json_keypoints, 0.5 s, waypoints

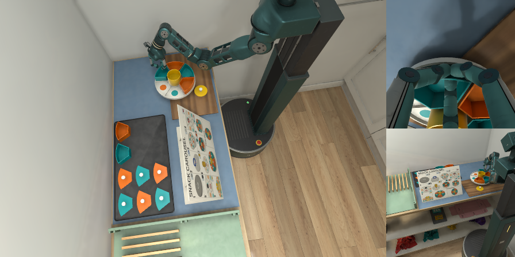R 575 -179 75, 0 8 -100, -98 -17 -2, 0, tips 0 -8 150, 6 4 151, -8 5 152. Base. Camera 434 668 1117, 1 -37 -93, -99 14 -6
{"arm": {"points": [574.4, -189.2, 194.6, 585.0, -177.7, 75.2, 565.0, -181.3, 74.8], "thumb": [0.0, -8.3, 150.2], "index": [6.5, 3.8, 150.6], "middle": [-8.3, 4.8, 152.0]}, "base": [0.0, 0.0, 0.000]}

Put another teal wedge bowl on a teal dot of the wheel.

{"arm": {"points": [568.1, -194.0, 194.3, 578.7, -183.3, 74.8, 557.9, -185.5, 74.6], "thumb": [-2.0, -1.3, 146.2], "index": [-10.5, 2.7, 141.6], "middle": [14.7, -8.2, 134.0]}}
